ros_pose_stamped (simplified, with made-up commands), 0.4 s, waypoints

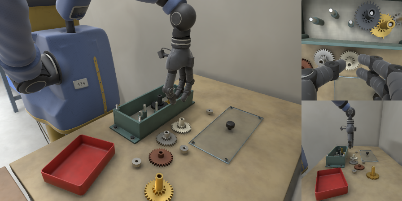R 634 49 940, 0 -1 -100, 0 100 -1, 21, tips 0 -23 177, 15 21 178, -15 20 178. Base. Camera 1000 -501 1283, -58 65 -48, 74 67 0
pose: {position: {x: 0.6341, y: 0.0489, z: 0.9395}, orientation: {x: -0.001, y: 1.000, z: -0.004, w: 0.002}}
gripper: {position: 0.0207}
thumb: {thumb_x: 0.0000, thumb_y: -0.0226, thumb_z: 0.1768}
index: {index_x: 0.0152, index_y: 0.0209, index_z: 0.1778}
middle: {middle_x: -0.0152, middle_y: 0.0202, middle_z: 0.1781}
base: {forward: 0.0000, left: 0.0000, turn_left: 0.000}

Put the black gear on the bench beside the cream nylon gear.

pose: {position: {x: 0.5314, y: 0.0794, z: 0.9346}, orientation: {x: -0.001, y: 1.000, z: -0.005, w: 0.000}}
thumb: {thumb_x: 0.0000, thumb_y: -0.0225, thumb_z: 0.1768}
index: {index_x: 0.0152, index_y: 0.0218, index_z: 0.1781}
middle: {middle_x: -0.0152, middle_y: 0.0206, middle_z: 0.1784}
base: {forward: 0.0001, left: -0.0001, turn_left: 0.000}
